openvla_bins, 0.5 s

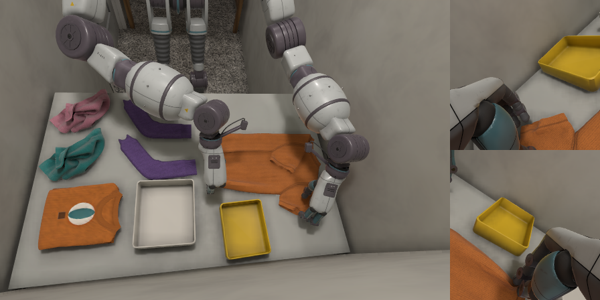R -39 109 810, -14 44 89, 6 90 -44, 0, tips 21 48 154, 36 59 154, 7 62 155. L 274 186 820, -13 42 90, 17 -88 44, 45, tips 21 -26 153, 30 -91 155, 6 -91 155. Base. Camera 822, 13 -41 -90

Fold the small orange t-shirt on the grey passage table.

128 128 128 128 128 128 0 128 128 128 128 128 128 128 128 128 125 134 139 128 128 128 96 128 128 128 128 128 128 128 128 128 128 128 128
